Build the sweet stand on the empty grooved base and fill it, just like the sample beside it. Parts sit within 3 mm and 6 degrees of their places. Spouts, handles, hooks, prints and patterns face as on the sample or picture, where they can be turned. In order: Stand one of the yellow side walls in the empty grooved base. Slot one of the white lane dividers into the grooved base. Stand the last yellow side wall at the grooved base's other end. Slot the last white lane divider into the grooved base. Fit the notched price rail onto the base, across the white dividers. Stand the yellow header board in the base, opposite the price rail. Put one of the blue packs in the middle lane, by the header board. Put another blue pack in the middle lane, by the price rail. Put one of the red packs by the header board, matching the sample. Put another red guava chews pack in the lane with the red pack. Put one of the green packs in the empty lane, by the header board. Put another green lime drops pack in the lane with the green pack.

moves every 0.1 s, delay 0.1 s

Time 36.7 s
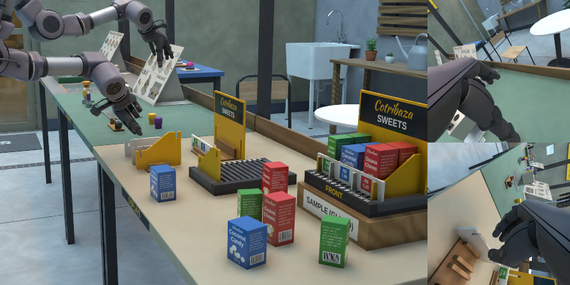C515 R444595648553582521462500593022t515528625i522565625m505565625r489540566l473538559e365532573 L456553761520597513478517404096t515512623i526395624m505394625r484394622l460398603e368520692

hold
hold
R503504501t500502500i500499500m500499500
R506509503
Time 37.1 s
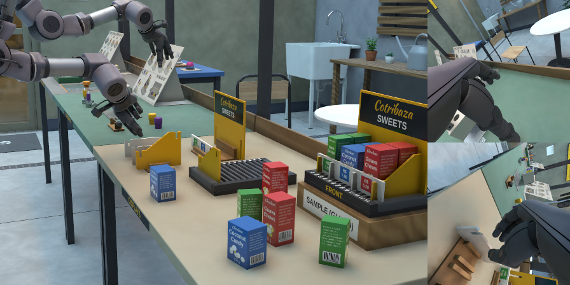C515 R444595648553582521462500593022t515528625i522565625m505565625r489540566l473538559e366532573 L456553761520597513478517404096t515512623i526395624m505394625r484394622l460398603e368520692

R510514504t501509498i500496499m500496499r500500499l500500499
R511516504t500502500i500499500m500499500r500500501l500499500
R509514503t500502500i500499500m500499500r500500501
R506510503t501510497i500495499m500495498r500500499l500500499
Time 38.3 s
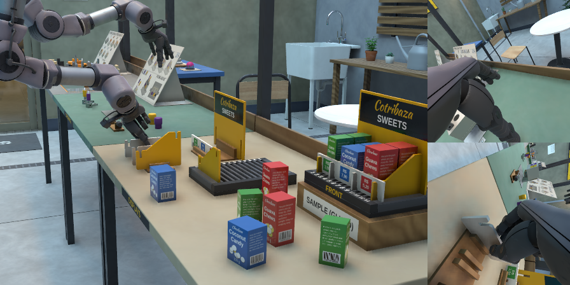C515 R450603650553582521462500593006t515536625i521558625m505557626r489540566l473538560e374535575 L456553761520597513478517404096t515512623i526395624m505394625r484394622l460398603e368520692

Rt500506500i499495500m500494500
Rt500504499i500497500m500499499
Rt501514495i500495498m500495497r500500499l500500499
Rt503524489i499490495m500491493r500500497l500500497
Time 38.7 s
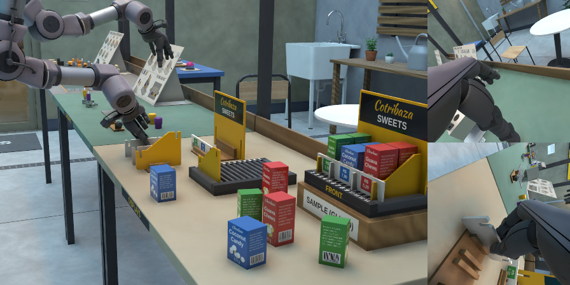C515 R450603650553582521462500593002t515538626i521555626m505555626r489540566l473538560e374535575 L456553761520597513478517404096t515512623i526395624m505394625r484394622l460398603e368520692

Rt504530486i499486493m500486492
R500498500r500500497
R500492500i499485493r500500497l500500498
R500485500l500500498
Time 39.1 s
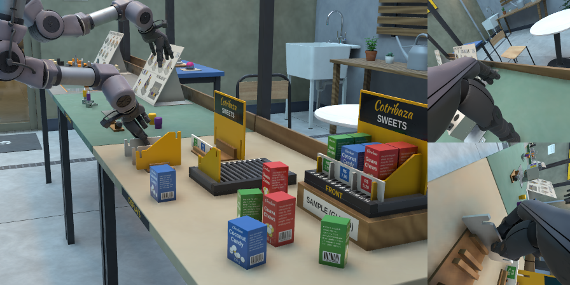C515 R450603650553582521462500593000t515541624i521555625m505554625r489540563l473538557e374535575 L456553761520597513478517404096t515512623i526395624m505394625r484394622l460398603e368520692

R503479500500502500500r500500497l500500498
R508475498500504500500r500500497l500500498
R517473496500507500500
R527473493500511500500r500501497l500501498
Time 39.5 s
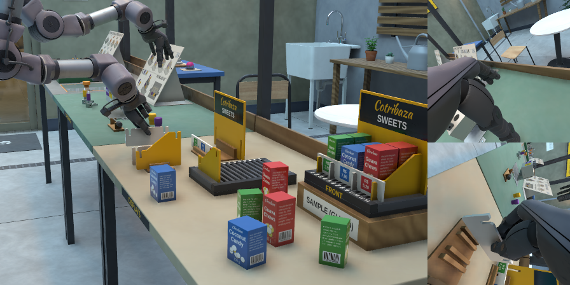C515 R452594649554582519466500594000t515540624i521555625m505554625r489540559l473538554e372534574 L456553761520597513478517404096t515512623i526395624m505394625r484394622l460398603e368520692

R536476492500515499500
R541479491500518499500
R542487490500519500500r500501499l500501499
R542493489500519500500
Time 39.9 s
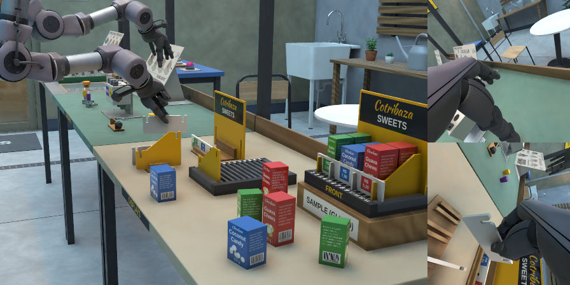C515 R467584645557582507488500599000t515540624i521555625m505554625r488541557l473539553e378535572 L456553761520597513478517404096t515512623i526395624m505394625r484394622l460398603e368520692

R542498487500518499500
R540499485500518499500r500501499l500501499
R538500481500519499500
R536501477500519499500
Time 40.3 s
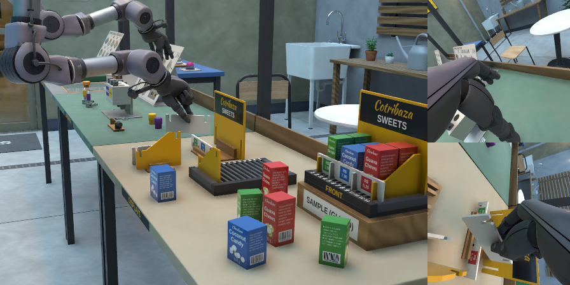C515 R484583639556582492514500599000t515540624i521555625m505554625r488542556l472540551e389537572 L456553761520597513478517404096t515512623i526395624m505394625r484394622l460398603e368520692

R535501474499519499500
R533500473499519499500
R534500473500519500500
R533501473500518500500
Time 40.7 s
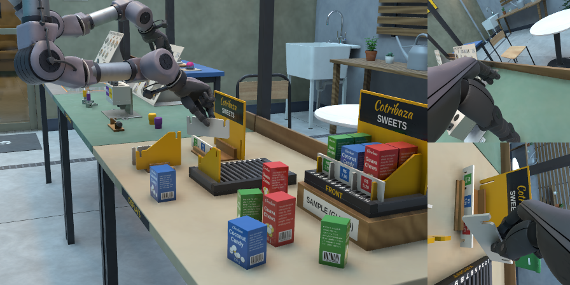C515 R498583627553582477540500592000t515540624i521555625m505554625r488543555l472540551e399536569 L456553761520597513478517404096t515512623i526395624m505394625r484394622l460398603e368520692

R534500472500519499500
R532500473499519499500
R532501473499518500500
R534502473500518500500
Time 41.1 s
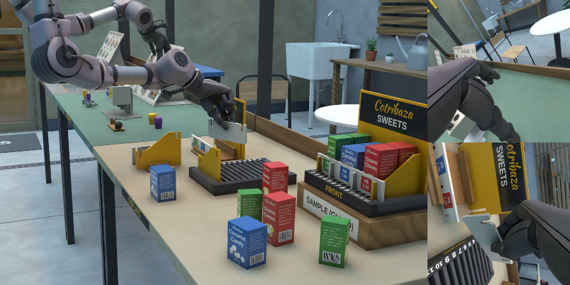C515 R512583615544582464563500577000t515540624i521555625m505554625r488543555l472540551e409535567 L456553761520597513478517404096t515512623i526395624m505394625r484394622l460398603e368520692

R534505472500518500500
R533510473499519499500
R529518476499517499500
R524524480500513500500
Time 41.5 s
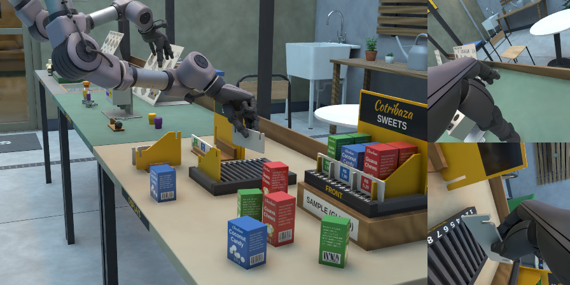C515 R525586603534582454582499558000t515540624i521555625m505554625r488543555l472540551e420533569 L456553761520597513478517404096t515512623i526395624m505394625r484394622l460398603e368520692

R515523487500508500500
R507519494
R500511499500501500500
hold
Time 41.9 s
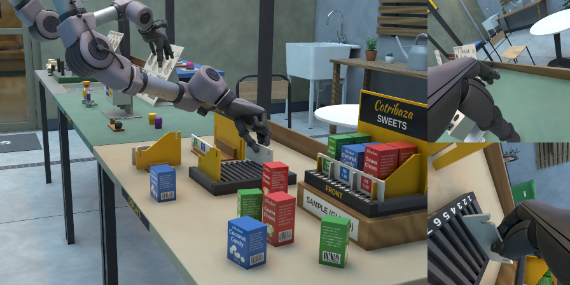C515 R531595598529582450587499549000t515540624i521555625m505554625r488543555l472540551e427532575 L456553761520597513478517404096t515512623i526395624m505394625r484394622l460398603e368520692

R500500500
hold
hold
R501502501499502501500
R501504502499504502500
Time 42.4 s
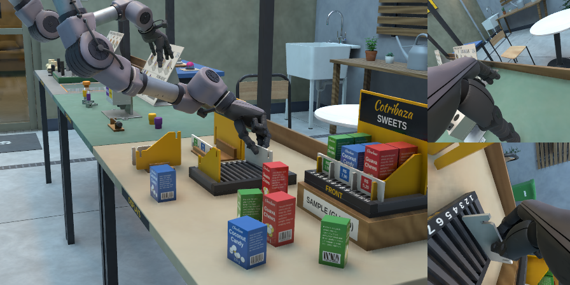C515 R531595598528582450587499549000t515540624i521555625m505554625r488543555l472540551e427532576 L456553761520597513478517404096t515512623i526395624m505394625r484394622l460398603e368520692

R501506502500504501500
R500508501500503501500
R500510500
R500510501
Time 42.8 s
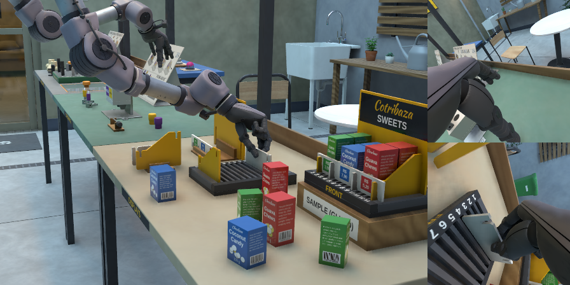C515 R531598598524582448590502544000t515540624i521555625m505554625r488543555l472540551e428532580 L456553761520597513478517404096t515512623i526395624m505394625r484394622l460398603e368520692

R500510500
R500509499
R500506500t505528487i499485493
hold
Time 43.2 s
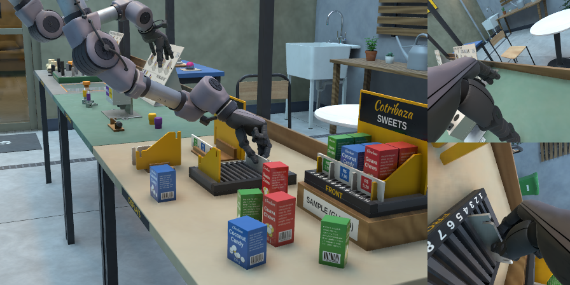C515 R531602598524582448590502544000t515540624i521555625m505554625r488543555l472540551e429532582 L456553761520597513478517404096t515512623i526395624m505394625r484394622l460398603e368520692

hold
R500500500t504521491i499489495m500490495
Rt501507498i500496499m500497499
Rt500499500i500501500m500501500
hold
Ri500501500
R499499500t500500499m500501500
R498493504t500498500i500503500m500503500
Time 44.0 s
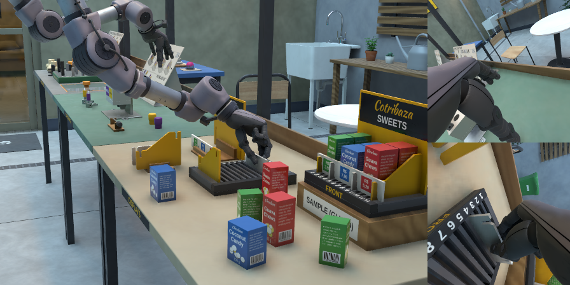C515 R531602598524582448590502544003t515538625i521557625m505556625r488543555l472540551e429532582 L456553761520597513478517404096t515512623i526395624m505394625r484394622l460398603e368520692

R495487508t500492500i501507500m500507500r500499503l500499502
R491481511500497500500m500507500r500499505l501498505
R485478511500494500500m500504500r500499505l501498506
R478476508500489500500t500498500i500501500r500499505l500499505
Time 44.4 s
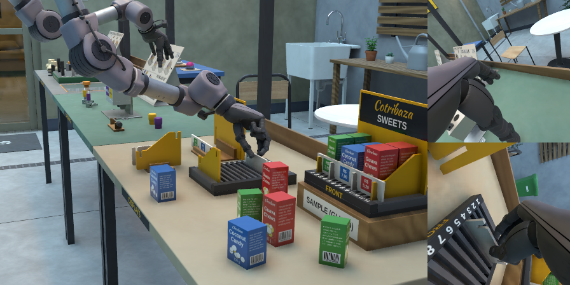C515 R529597601525582449589502546015t515532625i522562625m505562625r488542558l473539553e426533580 L456553761520597513478517404096t515512623i526395624m505394625r484394622l460398603e368520692

R471476506500485500500r500499505l500500504
R468478503500482500500r500499505
R468479504500482500500t500499500i500501500m500501500
R469481504500481500500t500498500i500502500m500503500
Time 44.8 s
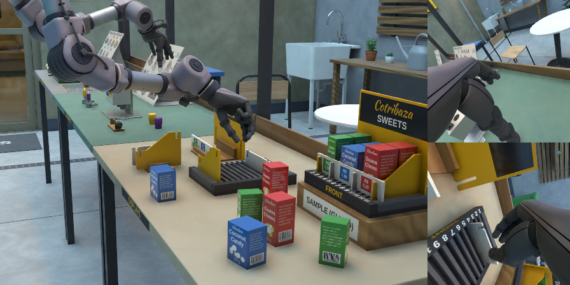C515 R518587605534582455578501562018t515530625i522563625m505563625r489541564l473538559e416533568 L456553761520597513478517404096t515512623i526395624m505394625r484394622l460398603e368520692

R469486504500482500500
R468491504500482500500
R468495504500482500500
R468498504500481500500
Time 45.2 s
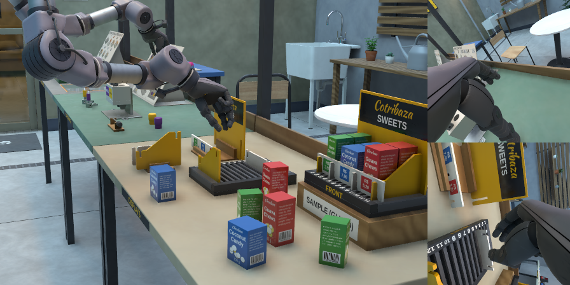C515 R505581607546582465559501580022t514528625i522565625m505566625r489540566l473538559e407530555 L456553761520597513478517404096t515512623i526395624m505394625r484394622l460398603e368520692

R468500503501481500500
R470501503501482500500
R470501504500482501500
R470500504500482501500
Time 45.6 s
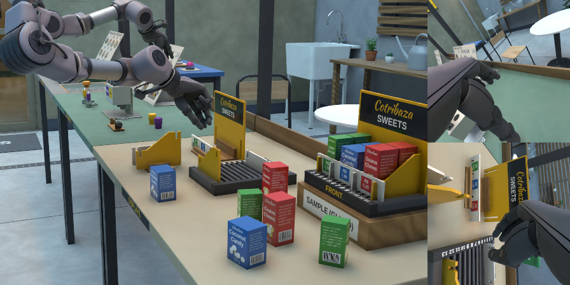C515 R492580609554582479535501593023t514528625i522565625m505566625r489540566l473538559e399526545 L456553761520597513478517404096t515512623i526395624m505394625r484394622l460398603e368520692

R469500504501481500500
R469501503501481500500
R469501503500482501500
R471500504500482501500
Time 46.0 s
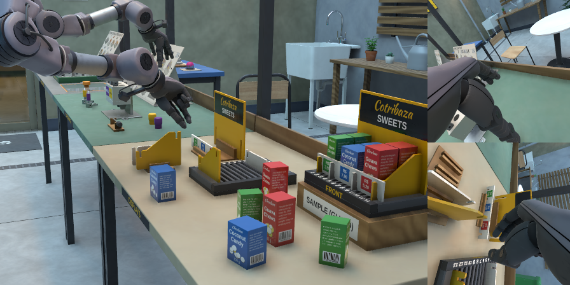C515 R479580612557582494509500600023t514528625i522565625m505566625r489540566l473538559e394520537 L456553761520597513478517404096t515512623i526395624m505394625r484394622l460398603e368520692

R470500504501482500500
R470501504501482500500
R470504504500481501500
R475510504500483501500
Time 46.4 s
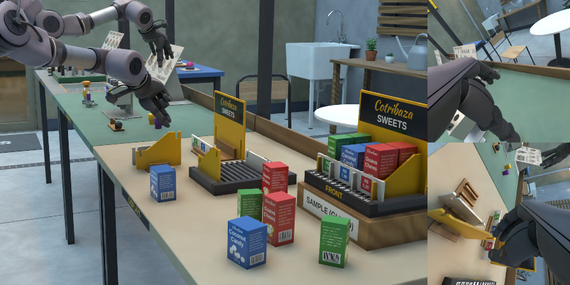C515 R466580614557581510483500599023t514528625i522565625m505566625r489540566l473538559e391515531 L456553761520597513478517404096t515512623i526395624m505394625r484394622l460398603e368520692

R481517504500486501500
R491519504500491501500
R501516504
R505509502500499500500
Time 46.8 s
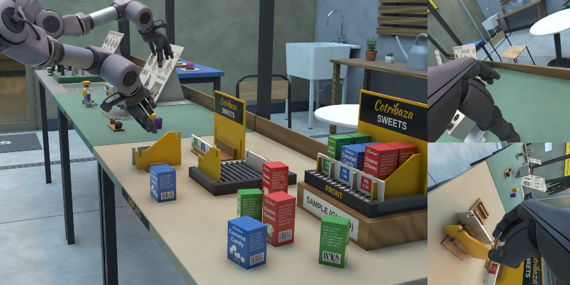C515 R458586617554582521464500593023t514528625i522565625m505566625r489540566l473538559e391515531 L456553761519597513478517404096t515512623i526395624m505394625r484394622l460398603e368520692

hold
hold
hold
R503504501t501503500i500498500m500498500
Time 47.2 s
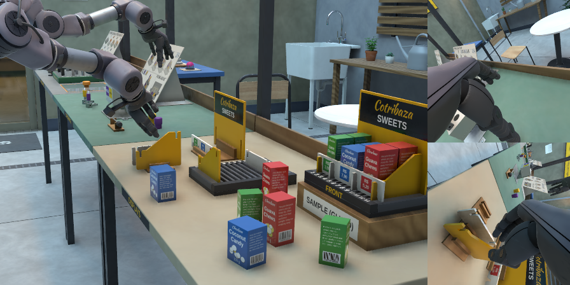C515 R459588617554582521463500593023t514528625i522565625m505566625r489540566l473538559e392516532 L456553761520597513478517404096t515512623i526395624m505394625r484394622l460398603e368520692

R506510503t501502500i500499500m500499500
R509514504t501509498i500496499m500496499r500500499l500500499
R510516505t500502500i500499500m500499500r500500501l500499500
R509514504t500502500i500499500m500499500
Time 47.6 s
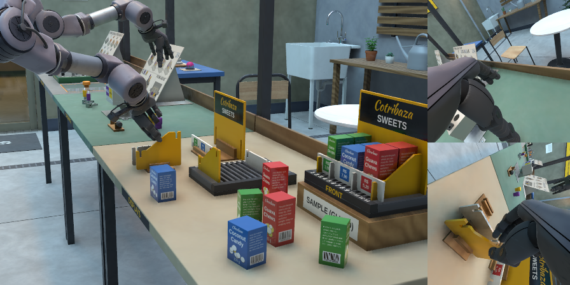C515 R462593618554582521463500593015t515533624i522563625m505563625r489540565l473538559e393519535 L456553761520597513478517404096t515512623i526395624m505394625r484394622l460398603e368520692

R507511503t501510497i500495499m500495498r500500499l500500499
R504506501t500499500i500499500m500499500r500499500l500500501
Rt500503499i500498500m500498500l500501500
Rt499493502i500502501m500501502r500500501l500500501
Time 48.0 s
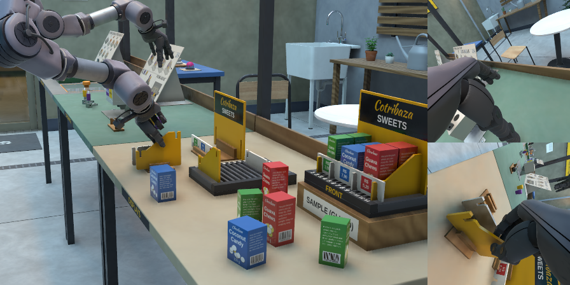C515 R464597619554582521463500593008t516537623i522560625m505561624r489540566l473538559e395522539 L456553761520597513478517404096t515512623i526395624m505394625r484394622l460398603e368520692

Rt500498501i500500501
Rt500501501i500496500m500496500
Rt500504501i499494500m500494500
Rt500505500i499494500
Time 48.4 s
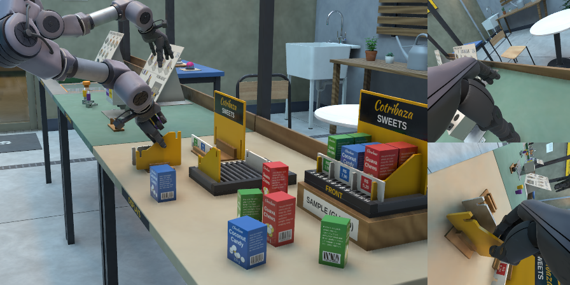C515 R464597619554582521463500593009t515535624i522559626m505559626r489540566l473538560e395522539 L456553761520597513478517404096t515512623i526395624m505394625r484394622l460398603e368520692

Rt500505500i499494500m500495500
Rt500506500i499494500m500494500
Rt501511496i500495497m500495497r500500499l500500499
R500500500t502521491i499490495m500492495r500500497l500500497
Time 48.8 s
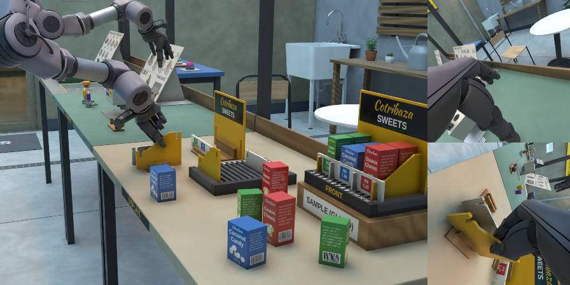C515 R464596619554582521463500593002t515537626i521554627m505554626r489540566l473538560e395522539 L456553761520597513478517404096t515512623i526395624m505394625r484394622l460398603e368520692

R500499500t504530485i499487493m500488492
R500492500t504528487r500500497
R500484500i499484493m500487493r500500497l500500498
R502477500l500500498
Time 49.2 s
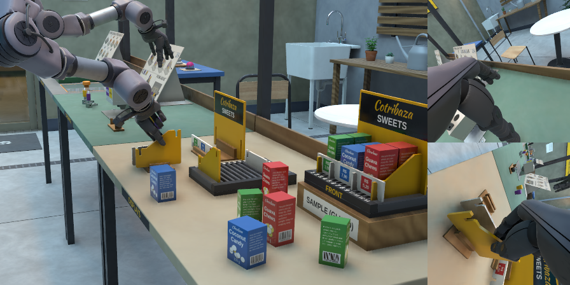C515 R464594619554582521463500593000t515540624i521555625m505554625r489540563l473538557e395521538 L456553761520597513478517404096t515512623i526395624m505394625r484394622l460398603e368520692

R505472499500502500500r500500497l500500498
R511468498500505500500r500500497l500500498
R517466497500509500500
R526473496500514500500r500501497l500501498
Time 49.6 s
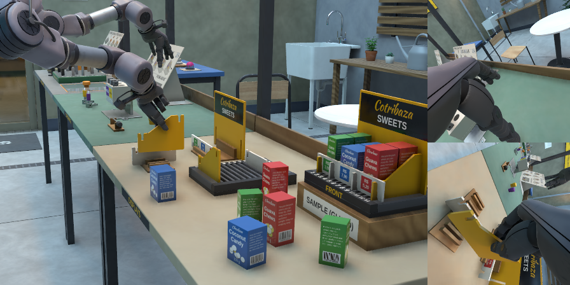C515 R467582619554582518468500595000t515540624i521554625m505554625r489540559l473538554e398516532 L456553761520597513478517404096t515512623i526395624m505394625r484394622l460398603e368520692

R532485494500517500500
R535494494501519500500
R536498493500520499500r500501499l500501498
R535500493500520499500
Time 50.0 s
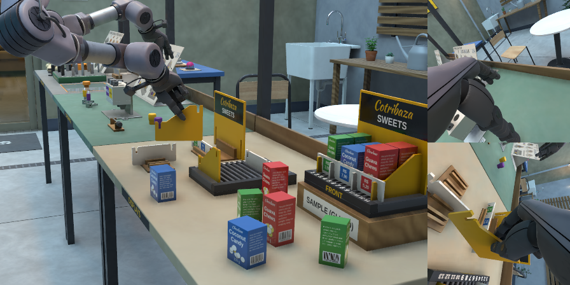C515 R481576615557582505492500600000t515540624i521554625m505554625r488541557l473539552e404515531 L456553761520597513478517404096t515512623i526395624m505394625r484394622l460398603e368520692

R536501494500520499500
R537501494500519499500
R536501494500519500500
R537501493500520500500
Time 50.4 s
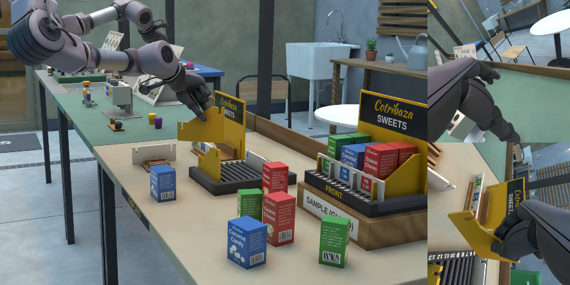C515 R496576612556582489519500598000t515540624i521554625m505554625r488542556l472539551e407520538 L456553761520597513478517404096t515512623i526395624m505394625r484394622l460398603e368520692

R537501493500520499500
R536501493499520499500
R537501493499520500500
R538500494500520500500
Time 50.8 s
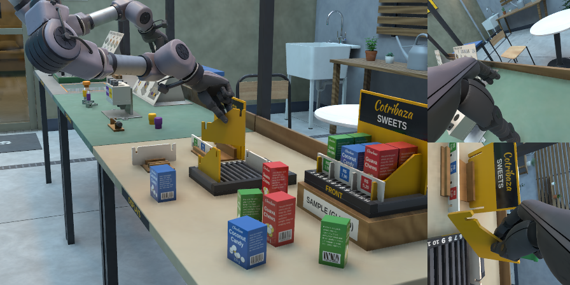C515 R511576608551582474546500589000t515540624i521554625m505554625r488542556l472539551e413525547 L456553761520597513478517404096t515512623i526395624m505394625r484394622l460398603e368520692

R537500493500519500500
R537501493499519500500
R538501493499520500500
R537501494500520499500
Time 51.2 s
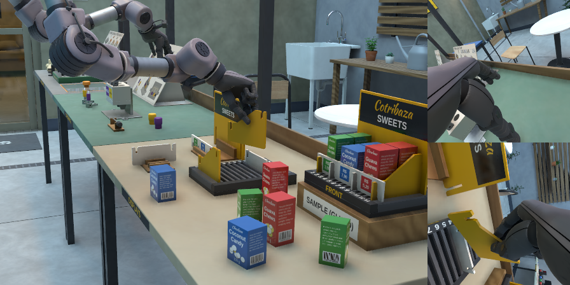C515 R527576604542582461569500572000t515540624i521554625m505554625r488542556l472539551e422528559 L456553761520597513478517404096t515512623i526395624m505394625r484394622l460398603e368520692

R536505494500519499500
R531517494499516500500
R524528496500512500500
R513530498500507500500
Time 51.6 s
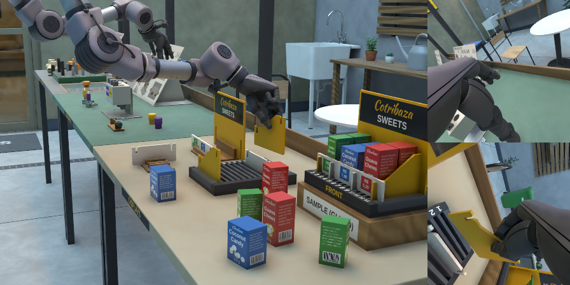C515 R540580601531582451585499553000t515540624i521554625m505554625r488542556l472539551e433529574 L456553761520597513478517404096t515512623i526395624m505394625r484394622l460398603e368520692

R504523500
R500513501
hold
R500501500500500500500
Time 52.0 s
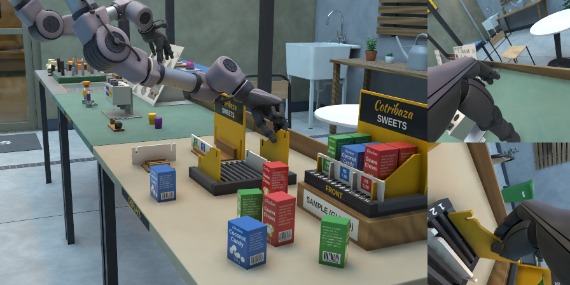C515 R543588601529582450587499549000t515540624i521554625m505554625r488542556l472539551e436528582 L456553761520597513478517404096t515512623i526395624m505394625r484394622l460398603e368520692

hold
R499501500
R500502501500502501500
R500505502500504501500
R500507502500504500500
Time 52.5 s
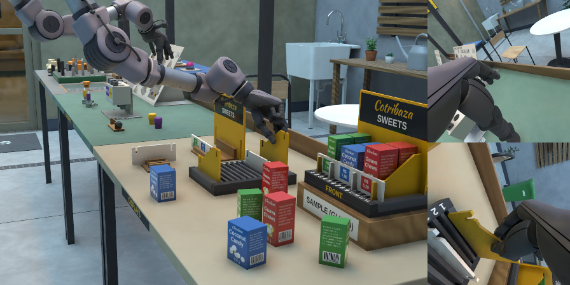C515 R543589601527582450588500547000t515540624i521554625m505554625r488542556l472539551e436528582 L456553761520597513478517404096t515512623i526395624m505394625r484394622l460398603e368520692

R500509502500503500500
R500510500
R500509500
R500510500
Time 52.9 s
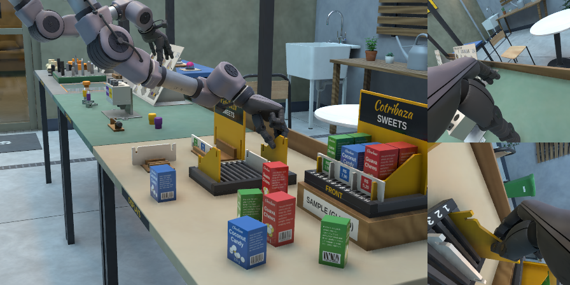C515 R543593601525582449590500544000t515540624i521554625m505554625r488542556l472539551e437528586 L456553761520597513478517404096t515512623i526395624m505394625r484394622l460398603e368520692

R500509500
R500505500
hold
hold
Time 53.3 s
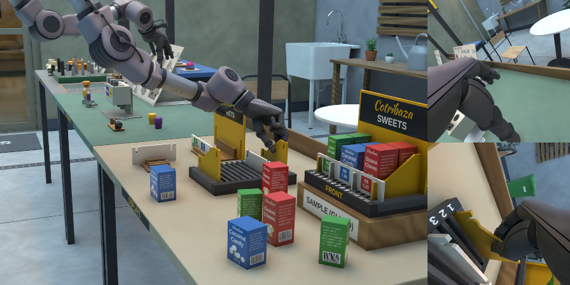C515 R543595601526582449590500544000t515540624i521554625m505554625r488542556l472539551e438528588 L456553761520597513478517404096t515512623i526395624m505394625r484394622l460398603e368520692

Rt504521491i499488495m500490495r500501500l500501500
R499500500t501507498i500496499m500497499
Rt500499500i500501500m500501500r500499500l500499500
Rr500499500l500499500
Ri500501500m500501500
R500500500t500500499m500501500
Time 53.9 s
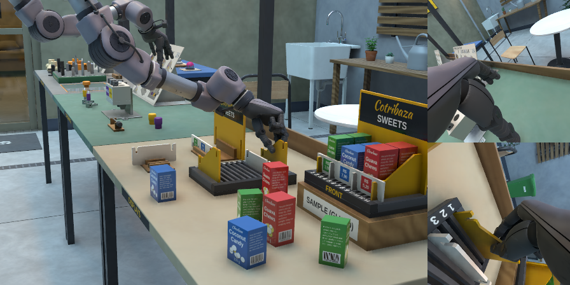C515 R542595601525582449590500544003t515538625i521556626m505556625r488542556l472539551e438528588 L456553761520597513478517404096t515512623i526395624m505394625r484394622l460398603e368520692

R498493504t500498500i500503500m500503500
R494487509500499500500t500499500i500501500m500501500
R486485512500496500500t500496500i500504499m500504499r500500501l500500501
R477487512500492500500t500493500i501506500m500506500r500499505l500499504
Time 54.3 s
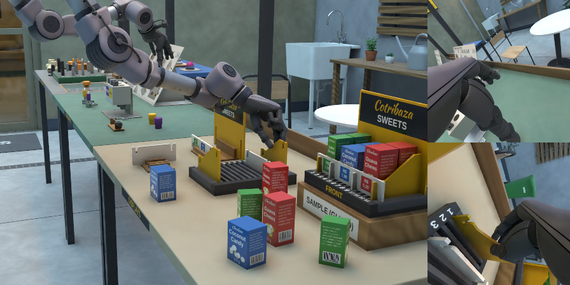C515 R541592604526582449589500545007t515537624i521558626m505558625r488542556l472539551e436529587 L456553761520597513478517404096t515512623i526395624m505394625r484394622l460398603e368520692

R467493510500487500500t500492500i501507500m500507500l500499506
R461498508500483500500r500499506l500499506
R458501507500481500500r500499505l500499505
R458501507500480500500m500501500
